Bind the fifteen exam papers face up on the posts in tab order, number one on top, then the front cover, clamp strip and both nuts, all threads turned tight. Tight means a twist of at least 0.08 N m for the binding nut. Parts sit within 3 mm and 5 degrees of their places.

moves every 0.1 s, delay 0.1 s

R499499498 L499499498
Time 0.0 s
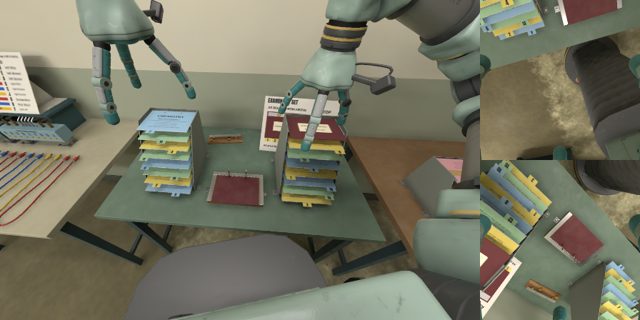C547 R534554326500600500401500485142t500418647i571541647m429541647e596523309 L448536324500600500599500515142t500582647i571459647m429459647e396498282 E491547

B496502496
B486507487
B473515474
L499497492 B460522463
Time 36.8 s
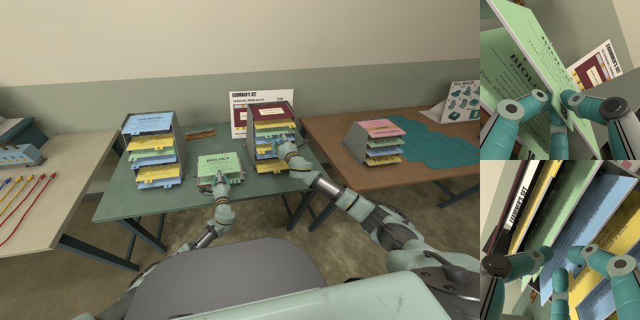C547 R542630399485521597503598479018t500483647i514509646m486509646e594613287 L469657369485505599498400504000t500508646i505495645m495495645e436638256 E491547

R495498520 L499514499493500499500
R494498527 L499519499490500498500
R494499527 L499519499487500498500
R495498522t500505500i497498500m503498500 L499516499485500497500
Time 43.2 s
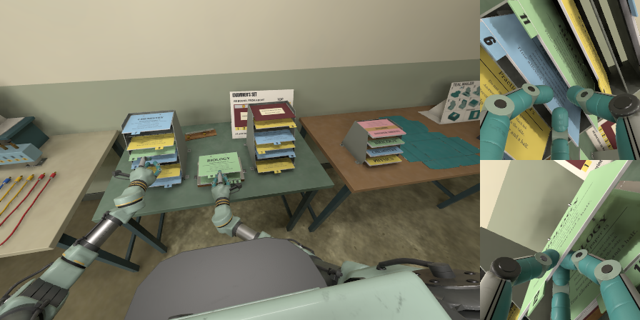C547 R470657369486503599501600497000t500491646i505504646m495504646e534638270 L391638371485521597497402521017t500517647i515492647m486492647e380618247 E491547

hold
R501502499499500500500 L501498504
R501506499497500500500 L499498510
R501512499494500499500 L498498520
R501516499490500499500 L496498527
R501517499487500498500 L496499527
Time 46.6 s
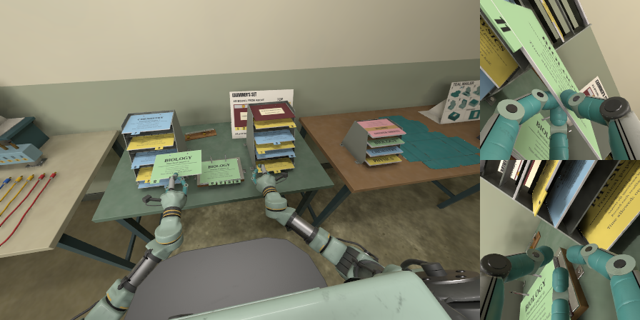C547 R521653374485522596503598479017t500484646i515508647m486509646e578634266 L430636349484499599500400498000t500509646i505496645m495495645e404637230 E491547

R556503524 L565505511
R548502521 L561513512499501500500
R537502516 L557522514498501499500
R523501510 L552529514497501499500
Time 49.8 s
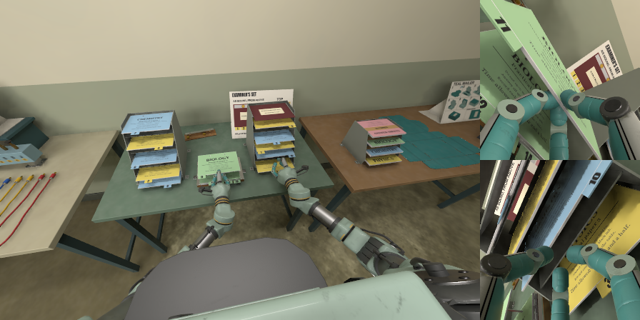C547 R544655385485521597503598479017t500484646i515508647m486509646e590626269 L468655368484505599499400505000t500509646i505496645m495495645e437639254 E491547

hold
hold
hold
R499499504 L500502499499500500500
R498499510 L500506499497500499500
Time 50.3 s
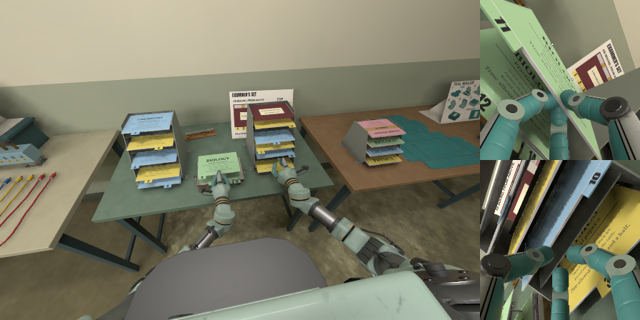C547 R545655385485521597503598479017t500484646i515508647m486509646e590626269 L468657369485505599499400505000t500509646i505496645m495496645e437638254 E491547

R496499520 L500511499493500498500
R494499527 L499514499489500498500
R494500527 L499514499486500498500
R495499522t500504500i496498500m503497500 L499513499484500498500
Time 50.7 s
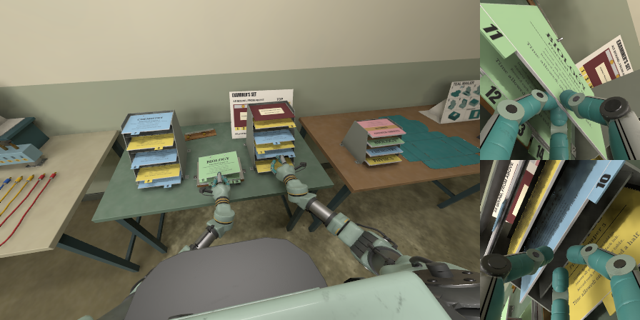C547 R544655391485521597503598479017t500484646i515508647m486509646e587626274 L468661369485513598497401513000t500508645i505495645m495496645e438638254 E491547

R497499513m504497500 L499509499486500498500
R498498505501500500500t500505500i495498500 L500505499489501498500t500478485i473517476m527517476
R500497498503500501500t500505500i495497500m504497500 Lt500492496i490506494m510507494
R500497492506500501500t500499500i495497500m504497500 Lt500501500i500499500m499500500
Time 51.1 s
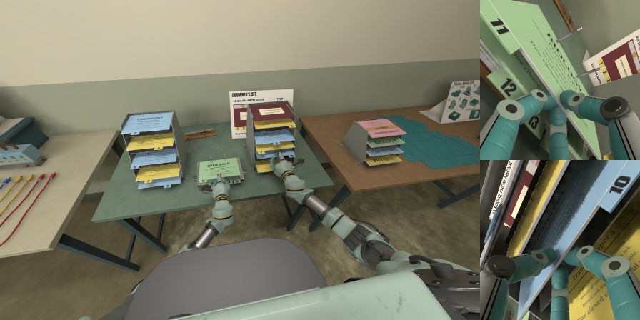C547 R543655396485521597503598479010t500487646i511507647m489506647e584626278 L469664369485526595496404526000t500508645i505495646m495495645e439639254 E491547

R501497487509500502500i495497500m505497500 L500499496t500502500i501499500m498499500
R502496483511500502500i494496499m506497499e480521473 L500499494i501499499
R503497481512500502500t500506498i493495496m507496496e481520472 L500499492
R502497484t500519490i479488483m521488483e491510483 L500498493
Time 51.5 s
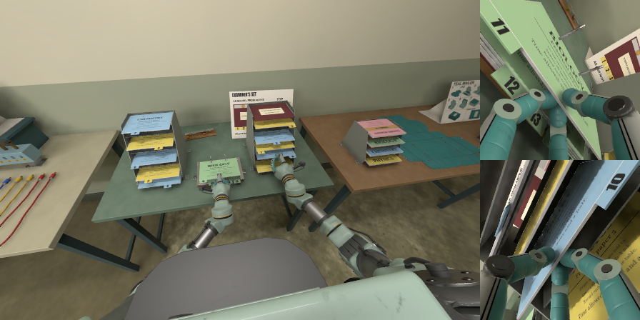C547 R543655392485511598501599489004t500486647i506504648m493504647e580630272 L469665368486529595495404529005t500511646i507493646m492493646e439639253 E491547

Rt500529481i468482468m532482469e503500496 L500498495
Rt500530478i465480463m534480464e513491508 Lt500499499
Rt500529479i466480464m534481465e518486515
Ri467480465m533481466e519485517 Lm501501499
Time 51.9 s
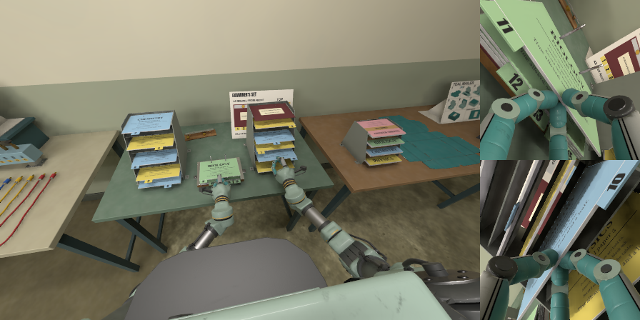C547 R544654390485506599500600494000t500490645i504503646m495503645e579632269 L469665367486529595495404529005t500511645i507493646m492493646e438639253 E491547

R500498498t500528480e518484517 Lt500501499i501500500m499501499
R502497487503500500500e517489505 L500497491t500506500i506498500m494499499
R504496471506500500500e517496488 L501496480t500508501i508498501m492498500
R507496453507500501500e520501470 L498496471t500505502m491498501
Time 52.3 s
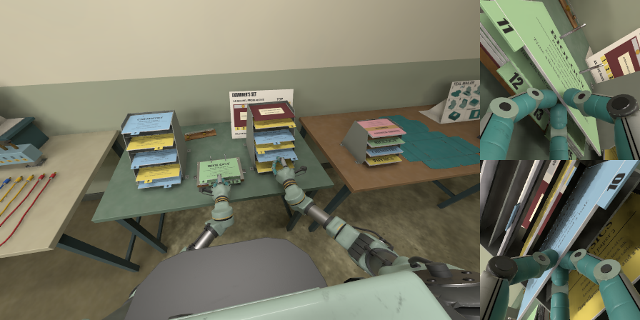C547 R544654388485504599500600496000t500490645i505503646m495503645e585628272 L469665366486529595495404529010t500514645i510492646m490493645e438639252 E491547

R508495440506500501500 L491495466t500501501i503500501m495499501
R506495436 L475497470m499500501
R501495438 L460499476t500499500
R486496447 L446501482501499500500m502500500
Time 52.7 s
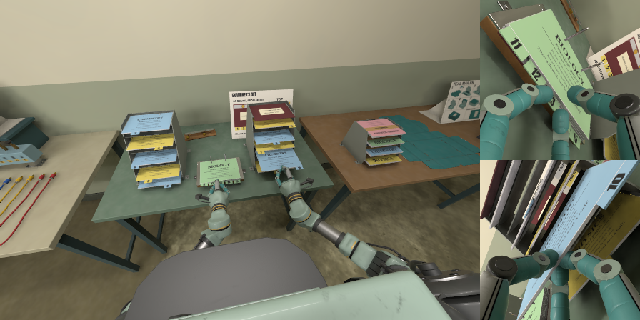C547 R546653371485499599499600501000t500490645i505503646m495503645e592628261 L465664357486529595495404529019t500517646i515492647m484492646e435642244 E491547

R471496459 L439503486
R454497471 L435503488502500500500m501500500
R441497480 L434504488502500500500
R434497485 L433504488
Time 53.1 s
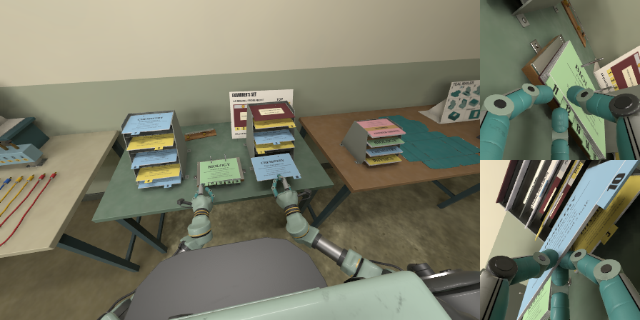C547 R537653358485499599500600501000t500490645i505503646m495503645e592630251 L447665353485528595495404528018t500517646i515492647m485492646e421641238 E491547

R430497487 L433504488502500501500
R430497488e449520504 L434504490
R430497488 L434505493
R430498491 L434506497
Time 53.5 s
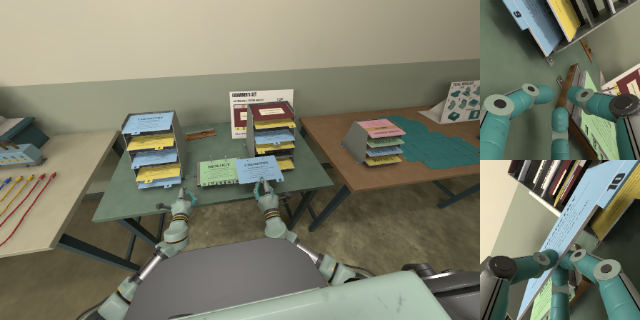C547 R516653354485498599499600501000t500490645i505503646m495503645e578637250 L426667350485526595496404526018t500517646i515492647m485492647e406638232 E491547

R431498495e447511515 L434507501
R431498502499500500500e449506526 L436507504
R432498508497500499500e447503531 L439507505
R433498512e447498534 L450506504
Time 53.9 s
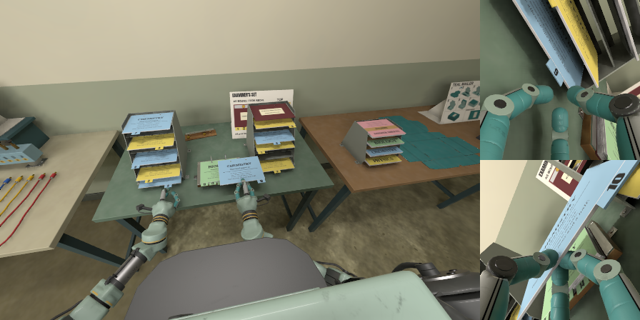C547 R495653354485499599500600501000t500490645i505503646m495503645e562642254 L406669350485526595496403526018t500517646i515492647m485492647e395633231 E491547

R437498514496499499500e447496532 L462504503
R447498512e454494526 L477502501
R460498509e463494518
R475498505499500500500e475496511
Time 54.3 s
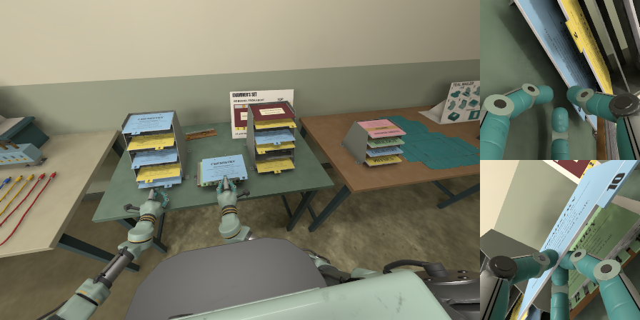C547 R476653358485502599501600498000t500490645i505503646m495503645e546641263 L394671351486526595496403526018t500517646i515492647m485492647e390630231 E491547

hold
hold
hold
hold
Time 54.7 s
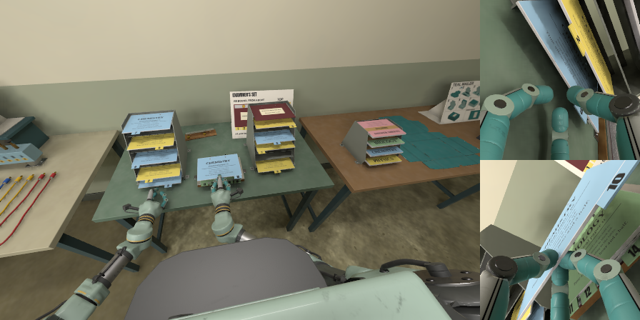C547 R471652359485503599501600497000t500490645i505503646m495503645e540640266 L393671351485526595496403526018t500517646i515492647m485492647e390629231 E491547

hold
hold
R503498499 L502498500
L503497500
R503499500
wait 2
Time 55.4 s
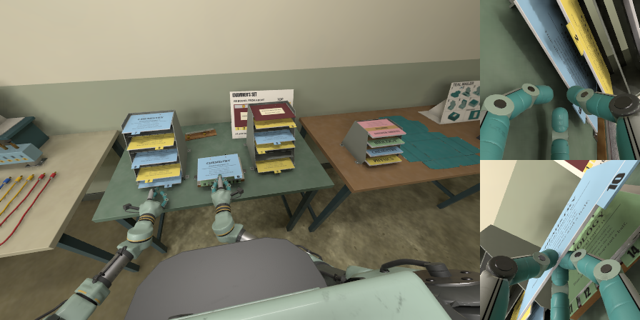C547 R471652359485503599501600497000t500490645i505503646m495503645e540640266 L394671352485526595496403526018t500517646i515492647m485492647e390629231 E491547

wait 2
R501499503
R500500508499500500500
R498501516
R497503522498501500500
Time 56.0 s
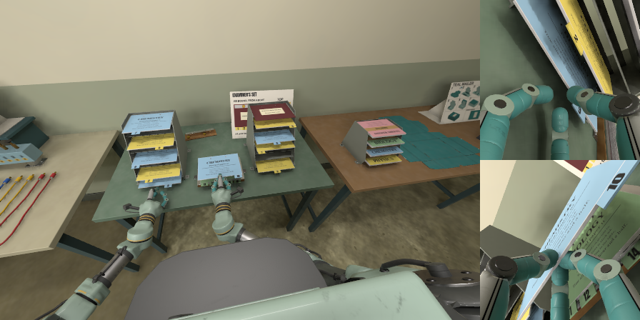C547 R471653361485504599501600496000t500490645i505503646m495503645e540640267 L394671352485526595496403526018t500517646i515492647m485492647e390629231 E491547

R497504521 L501499499
R498505517
R499506511499500500500
R500506506
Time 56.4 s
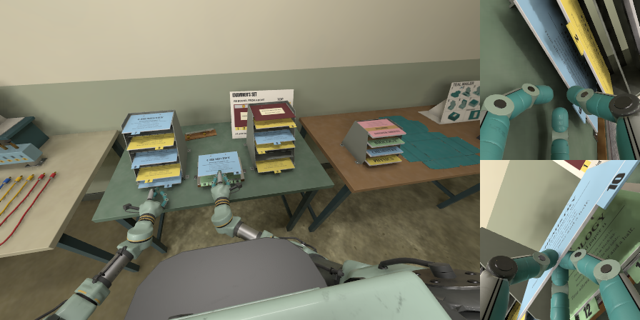C547 R470654367486505599501600495000t500490645i505503646m495503645e537638271 L394671351485526595496403526018t500517646i515492647m485492647e390629231 E491547

R501505502
R501504500
hold
hold
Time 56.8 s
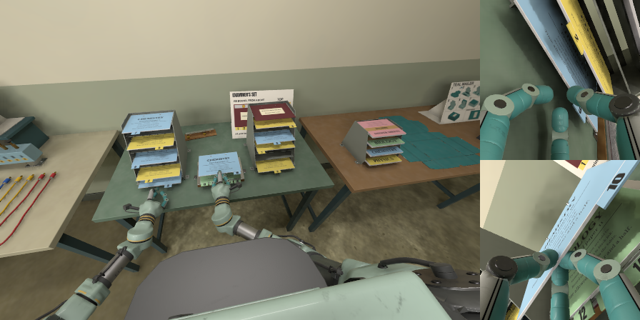C547 R470657369486506599501600494000t500490645i505503646m495503645e536637273 L394671351485526595496403526018t500517646i515492647m485492647e390629231 E491547

hold
hold
R501503499497500500500 L500498504
R501507499493500499500 L499499511
R501512499487500498500 L498500521
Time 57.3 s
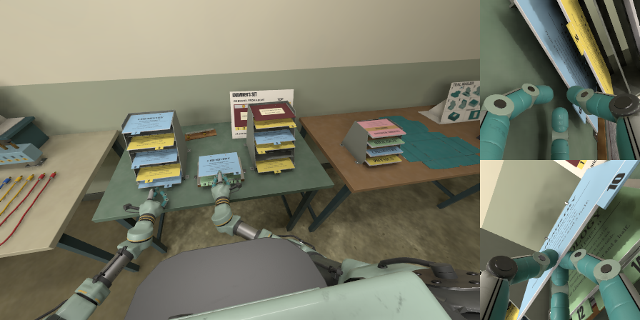C547 R470658369486507599501600493000t500490645i505503646m495503645e536637273 L394671352485526595496403526018t500517646i515492647m485492647e390629231 E491547

R501514500483500498500 L497502528
R501512500483500498500 L496501528
R500508499486500498500 L497501522
R501504498491500499500 L498500513
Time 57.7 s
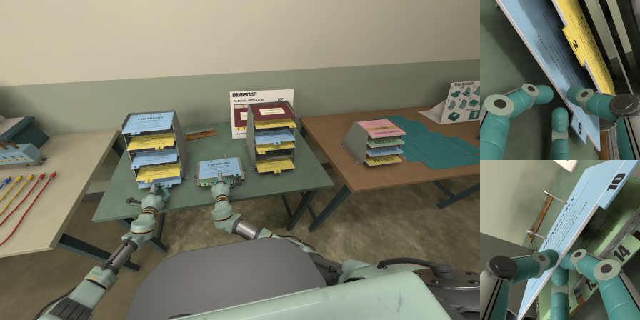C547 R470663369486524596503597476000t500490645i505503646m495503645e535637272 L393672360485526595496403526018t500517646i515492647m485492647e392630238 E491547

R501501498 L500499506
hold
Ri467480466m533481467 Lt500496500i496502500m504502500
Rt500522486i474485476m526485477
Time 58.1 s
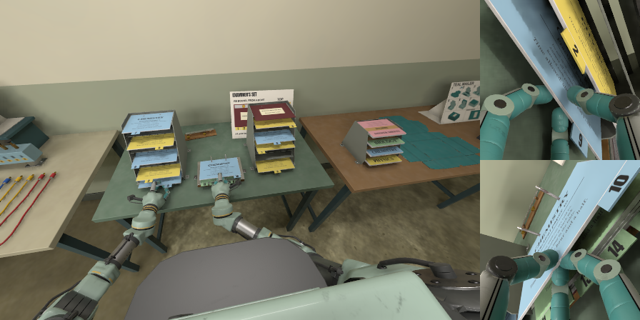C547 R470664368486530595504595471000t500490645i505503646m495503645e535637272 L392672363485526595496403526017t500517646i515492647m485492647e394630242 E491547

Rt500508496i491494492m509494493 Lt500495500i495503500m504503500
Rt500498501i505502500m496502500 Lt500495500i495503500m505503500
Rt500497502i506503501m494502501 Li495503500
Rt500497502 Lt500501500i495503500m505503500
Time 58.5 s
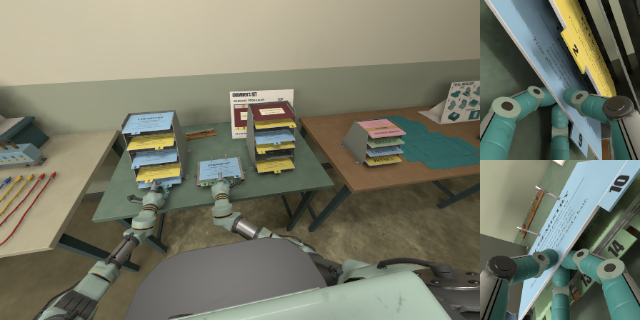C547 R470664368486530594504595470003t500489646i507505646m493505645e535637272 L392672363485526595496403526007t500512647i510494647m490494647e393630242 E491547

R501499499t500498501i504501501m496501501 L501498498i494504499m506504499
R501499495 L502496495503500500500t500492497i491506495m508505495
R502498491t500500499i501500500m498500501 L502495491505500501500t500479489i478513482m522513483
R502498490t500501500 L503495491505500501500t500469480i467519467m532519468e506505492
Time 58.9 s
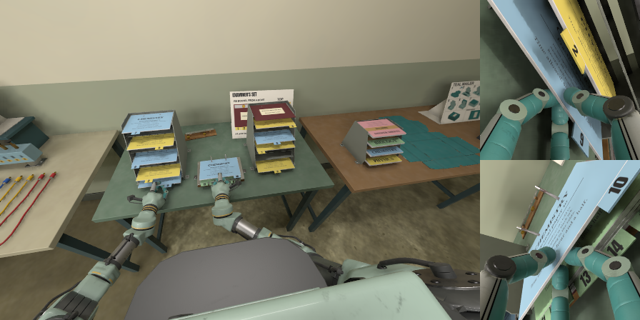C547 R470664368486530594504595470011t500486647i511507647m489507647e535637272 L392672362485525596496403525002t500512647i506496647m494496647e394630241 E491547

Rm500499500 Lt500469477i465521463m534521464e498499497
Rt500499500i501500500m500500499 Lt500469477m534521464e491494504
R503498491t500496500i503501500m498501499 L502496490504500500500t500470478
R505496481m497502500 L503494477508500501500m534521465e497501483
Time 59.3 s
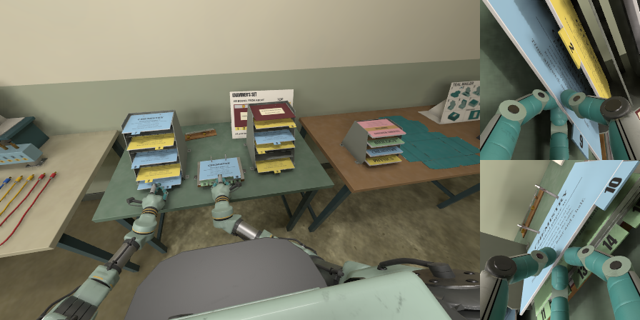C547 R470664366486530594504595470011t500487647i511507647m488507647e535638270 L393671361485521597497402521000t500509646i505496646m495496646e394631239 E491547

R512491475 L507492460511500502500
R521485478501500500500i501501500 L510491447511500502500
R533479491502500500500 L513491438
R543474508503500500500 L513493434
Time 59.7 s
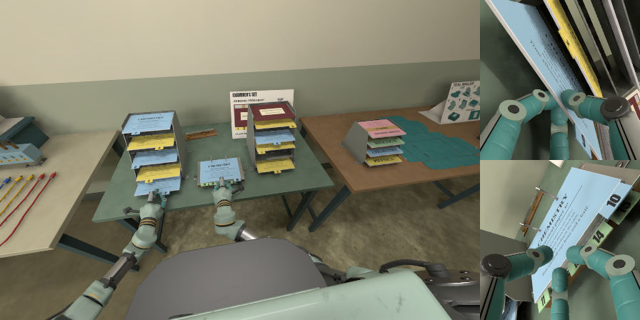C547 R474661360486530594504595470018t500483647i514508647m485509647e539640265 L394670349485512598498401511000t500509646i504496646m495496646e393631230 E491547

R551470522503500500500 L517492438
R554468530503500500500 L522488448502500500500
R556466533503500501500 L532480466503500501500
R556466533504499501500 L542472484504500501500
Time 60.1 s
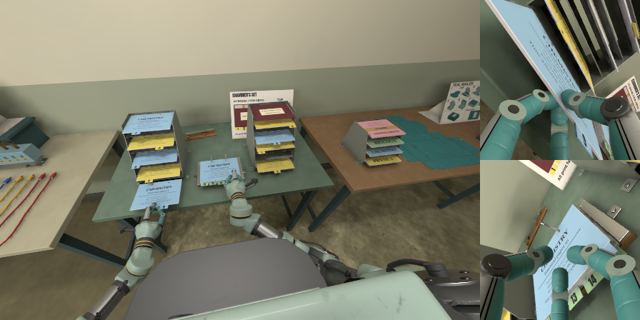C547 R489653366486527595504596473018t500483647i514508647m485509647e552640267 L399667330485509598498400509000t500509646i504496646m495496646e391630213 E491547

R557466533 L551466499504500501500
R557466533504499501500 L557464509504500501500
R558468532 L560468516
R558473532503500501500 L561475522503500500500
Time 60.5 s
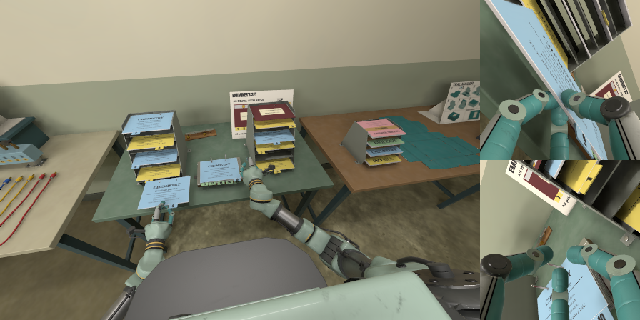C547 R506642377485523596503597477018t500483647i514509647m485509647e567635274 L414658329485506599499400506000t500509646i504496646m495496646e397633208 E491547

R560481531 L562482526e540520530
R562489530502500500500 L563489530
R563496529 L563493532
R562501527 L564496533
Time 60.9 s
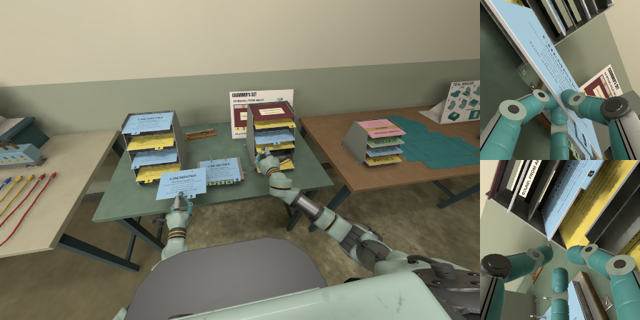C547 R525637386485521597503598479018t500483647i514509647m485509647e581627279 L433652337484504599499400504000t500509646i504496646m495496646e410639215 E491547

R554502523 L564497534e545509544
R542502518 L563497534e536504552
R527501511 L560498535e526498559
R514499505 L556499535e524494561
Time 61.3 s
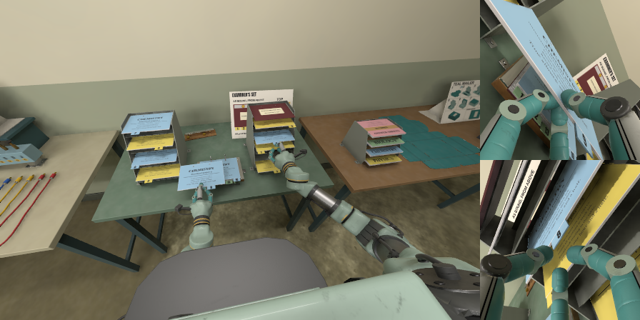C547 R540638393485521597503598479018t500483647i514509647m485509647e591620280 L451652347484504599499400503000t500509646i504496646m495496646e424643228 E491547

L547499531e524493552
L536499524
L523499515
L512499507
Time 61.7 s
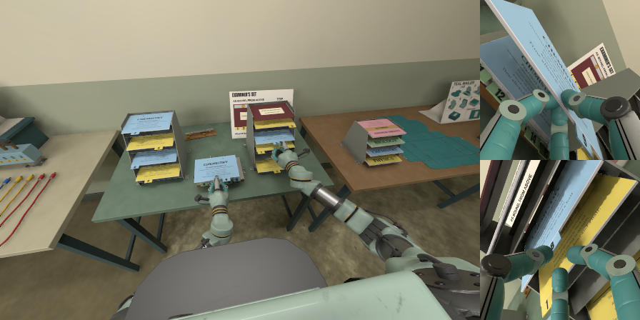C547 R544638394485521597503598479018t500483647i514509647m485509647e593619280 L468652358484504599499400503000t500509646i504496646m495496646e432641244 E491547

hold
hold
hold
hold
hold
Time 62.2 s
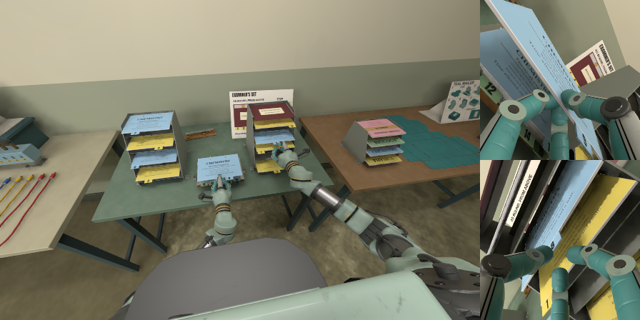C547 R544638394485521597503598479018t500483647i514509647m485509647e593619280 L470652359485504599499400504000t500509646i504496646m495496646e435641247 E491547

R499498499
R497498499 L498498499
hold
hold
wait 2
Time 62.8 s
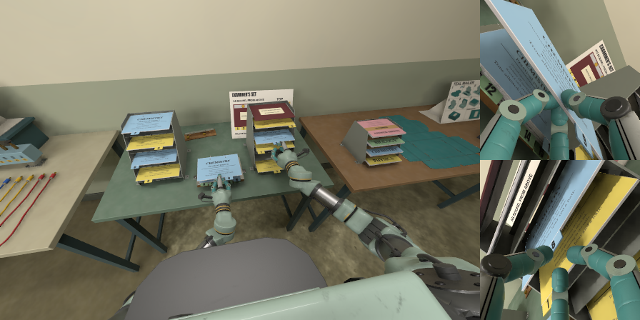C547 R543638394485521597503598479018t500483647i514509647m485509647e593619280 L470652359485504599499400504000t500509646i504496646m495496646e434641247 E491547

L498499503
L497500508500500500500
L496502516499500500500
L495504522498500500500
L496505522
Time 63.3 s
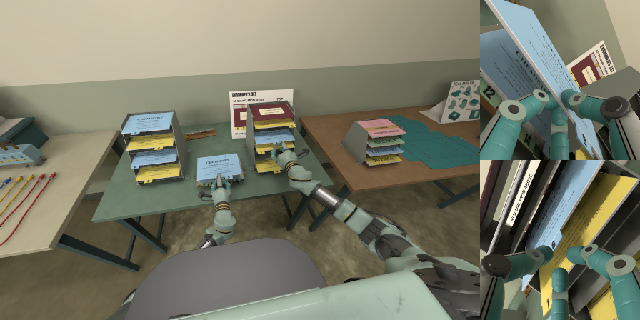C547 R543638394485521597503598479018t500483647i514509647m485509647e593619280 L470653361485504599499400504000t500509646i504496646m495496646e434640249 E491547

L496506518498500501500
L497506512
L498506506
L499505502
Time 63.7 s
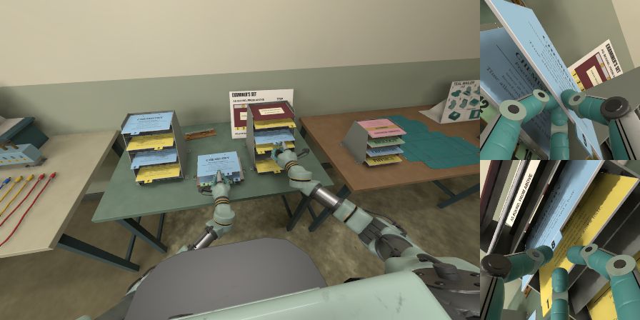C547 R543638394485521597503598479018t500483647i514509647m485509647e593619280 L468655368484506599500400506000t500509646i504496646m495496646e436638254 E491547

L500504500
L500502499
hold
hold
